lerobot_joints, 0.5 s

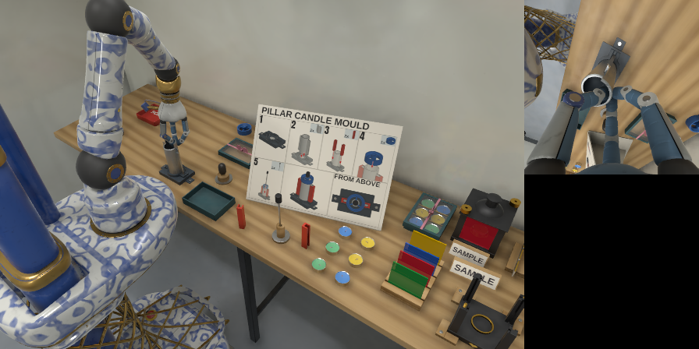R joints -3 20 21 122 -6 45 31, 380 136 126, -12 0 -99, 99 -6 -12, 1, tips 0 -10 146, 7 4 145, -6 4 145. Torso joints 519. Base. Camera -268 -789 885, 58 50 -65, 62 -79 -5
{"j1.pos": -2.9, "j2.pos": 20.0, "j3.pos": 20.9, "j4.pos": 122.4, "j5.pos": -5.9, "j6.pos": 45.1, "j7.pos": 31.1, "grip.pos": 1, "thumb_x.pos": 0.0, "thumb_y.pos": -9.6, "thumb_z.pos": 146.2, "index_x.pos": 7.0, "index_y.pos": 3.8, "index_z.pos": 145.0, "middle_x.pos": -6.5, "middle_y.pos": 3.9, "middle_z.pos": 145.2, "t1.pos": 518.7, "forward.pos": 0.0, "left.pos": 0.0, "turn_left.pos": 0.0}

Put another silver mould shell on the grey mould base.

{"j1.pos": -3.2, "j2.pos": 21.2, "j3.pos": 20.5, "j4.pos": 123.3, "j5.pos": -6.3, "j6.pos": 42.7, "j7.pos": 31.3, "grip.pos": 0, "thumb_x.pos": 0.0, "thumb_y.pos": 2.5, "thumb_z.pos": 139.1, "index_x.pos": 3.6, "index_y.pos": -3.8, "index_z.pos": 141.5, "middle_x.pos": -1.4, "middle_y.pos": -6.2, "middle_z.pos": 140.1, "t1.pos": 518.8, "forward.pos": 0.1, "left.pos": -0.1, "turn_left.pos": 0.0}
